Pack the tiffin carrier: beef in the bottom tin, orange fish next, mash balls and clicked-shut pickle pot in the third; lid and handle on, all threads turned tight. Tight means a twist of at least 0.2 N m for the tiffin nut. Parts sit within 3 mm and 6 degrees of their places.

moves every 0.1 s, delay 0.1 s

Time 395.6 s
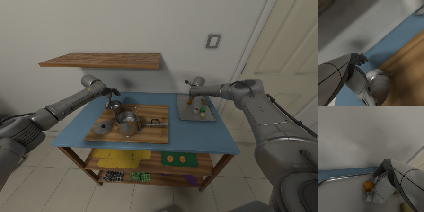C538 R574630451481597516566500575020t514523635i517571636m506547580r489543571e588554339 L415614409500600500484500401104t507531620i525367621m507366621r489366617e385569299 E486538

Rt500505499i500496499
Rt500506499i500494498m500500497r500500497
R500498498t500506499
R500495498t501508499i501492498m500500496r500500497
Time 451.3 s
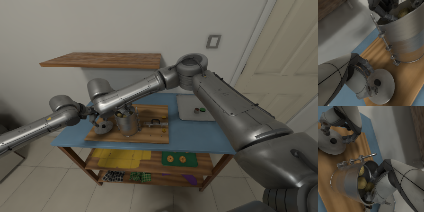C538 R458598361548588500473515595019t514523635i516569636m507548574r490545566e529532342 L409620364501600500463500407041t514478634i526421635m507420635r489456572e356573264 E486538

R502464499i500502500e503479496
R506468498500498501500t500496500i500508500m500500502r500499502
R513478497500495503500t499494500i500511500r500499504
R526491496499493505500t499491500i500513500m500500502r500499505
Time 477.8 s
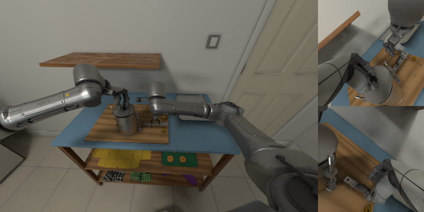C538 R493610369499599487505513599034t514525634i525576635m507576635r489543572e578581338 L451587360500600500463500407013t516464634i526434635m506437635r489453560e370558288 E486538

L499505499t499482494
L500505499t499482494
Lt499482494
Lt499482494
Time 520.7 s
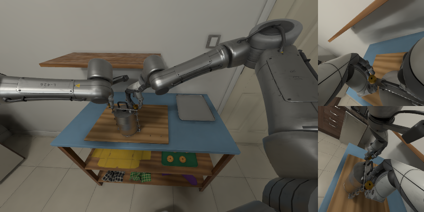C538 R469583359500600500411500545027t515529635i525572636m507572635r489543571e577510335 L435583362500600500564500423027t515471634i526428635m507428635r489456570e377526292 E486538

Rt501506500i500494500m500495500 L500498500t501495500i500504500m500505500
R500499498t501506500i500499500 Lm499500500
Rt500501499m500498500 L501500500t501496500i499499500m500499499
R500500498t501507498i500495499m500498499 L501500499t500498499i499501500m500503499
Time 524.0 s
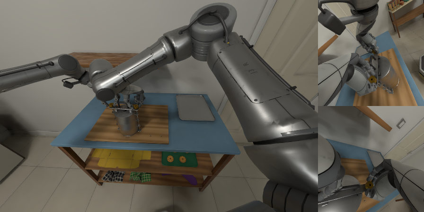C538 R468583359501600500572500569021t516533634i526570636m507570635r488546560e534504334 L435583362500600499405500468021t515468634i526431635m507430635r489454560e366534282 E486538

R503498498499449501500m500502500 L504497499501459501500m500498500e494481485
R503499499500449501500m500502500 L503497500501453500500
R502500501500448501500m500501500e552512506 L500498501501449499500
R501499502500447501500m500499500r500499502 L499499501501447500500
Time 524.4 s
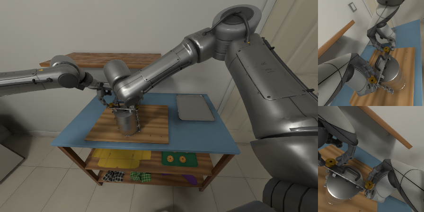C538 R469582359501600500510500599027t515530634i526573636m507573635r488546560e552505337 L435582363499600499437499422025t515470634i526429635m507428636r489454560e363526276 E486538

R501499502499446501500r500498504 L499500500500445500500
R502499501499447501500r500499506e544515499 L501501498501444500500t500501500r500501504
R502500501500452502500r501499506 L502501498501444501500i500499500r500503507
R501501499500459502500t500499500i499499499r501499506 L502502498500445502500r500502508e535494537
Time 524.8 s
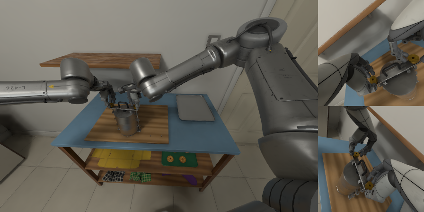C538 R469583359502600500439502579026t515530634i526573636m507572635r489545564e571510337 L434583363501600499509499400025t515470634i526429635m507428636r489454561e367525280 E486538

R501502499499473502500r500499505 L501502498500459502500r500501506
R500500500499488502500 L501500499500480502500r500500504
R500499499r500500502
L500499498
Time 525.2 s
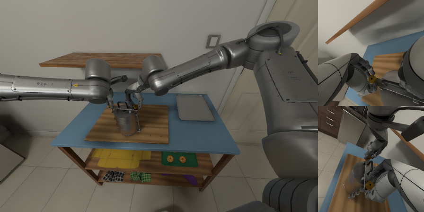C538 R468583359500600500412500548027t515529634i525572635m507572635r489544570e577512336 L434583362500600500560500420026t515470634i526428635m507428636r489456569e376523290 E486538

Lr500500501
hold
hold
hold
Rt500502500m500499500 L500499499t500498500i500501500m500503500
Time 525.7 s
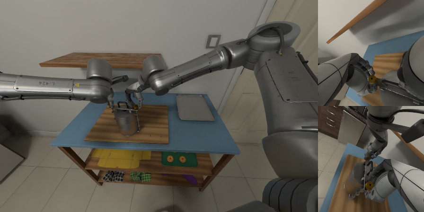C538 R469583359500600500412500548027t515529634i525572635m507572635r489544571e577512336 L435583362500600499561500421026t515470634i526428635m507428636r489456571e377523291 E486538

R500499499501500499500t501505500i500497500m500496500 L500499499501500499500t501495500i500504500m500506500
L500499500
Rt501504500m500496500 L500500500t501496500i500504500m500500499
R501500499t500499500i500497500m500501500 L501500499500501500500t500497499i499501500m500503499
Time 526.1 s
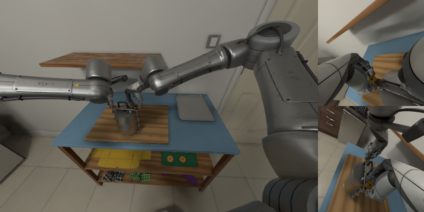C538 R469583359501600500412500548022t515532634i525570635m507569635r489544571e577511336 L434583363500600500561500421021t515468635i526431635m507431636r489456571e377523291 E486538

R501500499500501500500i500496500 Lt501490497i499502499m500505498r500500498
R501500499500502500500t500506499i500499500m500497499 L500500499500502500500t501489497i499503499m500507498r500500497
R500499499500504500500t501512497i499497499m499494498r500500497e497500501 L500499499500505500500t501490497i499504499r500500497
R500499499500510500500t501510498e495499501 L500499499500517500500t501489497i500505499r500500497
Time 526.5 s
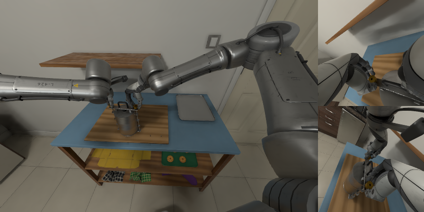C538 R469583359501600500413500549021t516532634i526569635m507569635r489544571e577512336 L435583363500600500559500419019t516467634i525431635m507431636r489456569e376523291 E486538

R500499499500517500500t501510497i499496498r500500497 L500499499500529500500t501489497r500500497
R500499498500525500500t501510497r500500497 L499498499501538500500t501490498m499507498r500500497e477504476
R500499499500531500500t500511497i499495499r500500497 L499498500501541500500t500490497i499504499r500500497
R500498499500537500500t500512497i499494499m500495499r500500497 L500498500500543499500t501487497i499504499r500499497
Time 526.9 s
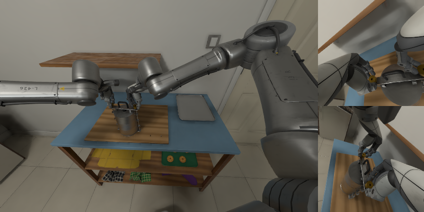C538 R469583359500600500430501572019t516534634i525569635m506568635r489544567e575511337 L434583363500600500520500402019t516467634i526432635m507432636r489456565e370524284 E486538

R500499499501540500500t500513496m500494498r500501497e466490502 L500498500500544499500t501485495i499505498m500507497r500499497
R500499498501542499500t501515496i499492498r500501497 L500498500501543499500t501484495i499506498m500508497r500499497
R500499498501543499500t500515496i499493498r500501497 L501498500501543499500t501484495r500499498
R500499498500543499500t500515496r500501497 L502498499501541499500t501485496
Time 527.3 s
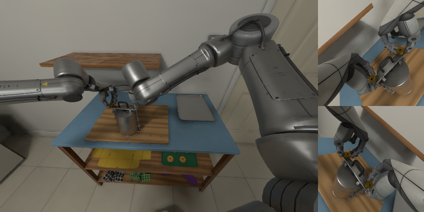C538 R469583359500600500473500596018t516534634i525569635m506567635r489545564e563508338 L434583363500600500467499406018t516466634i526432635m506432636r489455562e363526276 E486538

R500499498500543499500t500515495e453492496 L502498499500539500500t501485496r500499499
R500499498500543499500t500515495r500501499 L502498498500536500500t500485496
R500499499501543499500t500515495 L502499498500534500500t500485495
R500499500500543499500t500515496 L501499499500532500500t500485495
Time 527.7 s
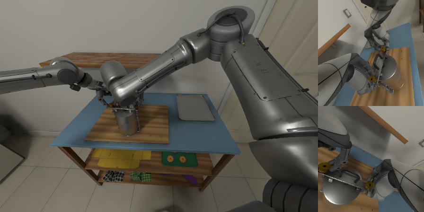C538 R469583359500600500533500594018t516534634i526568635m506567635r489546561e546505336 L434583363500600500422500438018t516466634i526433635m506432636r489454560e364527277 E486538

R501500500500539499500t500515496e462497492 L501500500500529500500t500485495i499505499
R501499500500525499500t500515496 L501500499500519500500t500485495
R501499499t500515495 Lt500485496
R502500499500502500500t499515495 Lt500485495
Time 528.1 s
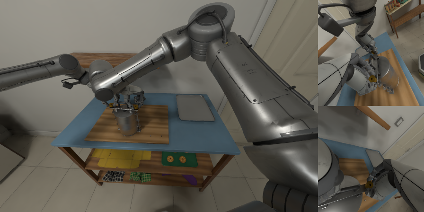C538 R469584359501600500576499565018t516534634i525568635m506567635r489546561e533504333 L434584363501600501404501473018t516466634i526432635m506432636r489454560e367533283 E486538

Rt499512496i499495498r500501499 Lt500487496m501507497
R501499499t499510497i499496499m501496499 Lt500485495m501508496
Rt499507498i499497499m500497499 Lt500489497i499504499m500506498
Rt500503500i500499500m500499500r500499501 L502499499t500496499i500501499m499502499
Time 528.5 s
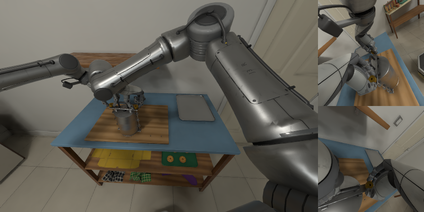C538 R468584359501600500576499565019t516533634i525569635m507568635r489547560e532504333 L434584363501600500404501473018t516466634i526432635m506432636r489454560e367533283 E486538

R501498499t500499500i500499500m499500500r500499501 L502498499t500501500i500499500m499500500
R501498499500496500500i500501500 L502498499500499501500m500499500
R501498498500488500500m500501500 L502497499500494500500i500499500
R502498497500470500500t500499500i500501500e523497503 L503497498500481500500t500500499i500499500m500499500
R502498497499455501500t500498500i500502500m500502499 L504497498500468501500t500502500i500497500m500497500e494479485
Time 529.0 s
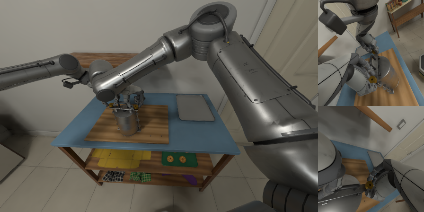C538 R468583359501600500568499573022t516532634i526571635m506569636r489546561e533503333 L435583363501600500406501467022t515469634i526431635m506431636r489454560e367532282 E486538

R503498497499450501500m500502499 L504496499500460501500e496470483
R504498499500452501500 L503496500501456500500i500499500
R503499501500452501500 L501498500501453499500
R501499502500451501500i500499499m500499500e550513504 L499499500501451499500e501501502
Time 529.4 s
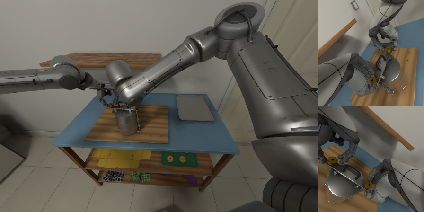C538 R469583359501600500513500599026t515530634i526573635m506572635r489546561e550503336 L435582363499600499433499426026t515471634i526428635m506428636r489454560e364522276 E486538

R500499501499449501500m500499500 L498500501500448500500r500501503
R501499501499448501500t500499500i500499500m501500500r500499504 L500500499500445500500i500499500r500501506
R502500501499450501500r500499506e537513499 L502500498501443500500r500501506
R502501501500456502500i500500501r500499506 L502502498501444501500m501500499r500501506
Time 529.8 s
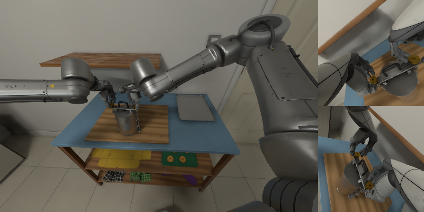C538 R469583359502600500445501583025t515530634i526572635m506571635r489546561e570508337 L434582363501600499500499400026t515471634i526429635m506428636r489455563e367522279 E486538

R501502499500467502500r500499505 L501503498500452502500r500501505e534494534
R501501499499482501500m500501501r500499504 L501502499500471502500r500501504
R500499499499494501500r500499503
Rr500499502 L499499498
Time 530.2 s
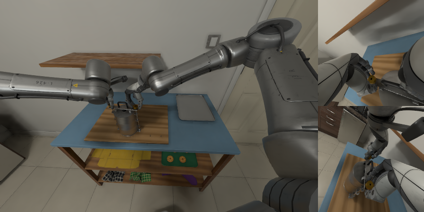C538 R469584359501600500412501547026t515529634i526572636m507572635r489544569e576510335 L435584363501600501561500421027t515471634i526428635m507428635r489456570e377520290 E486538

Lr500500501
Rr500500501
hold
hold
Ri500498500m500499500
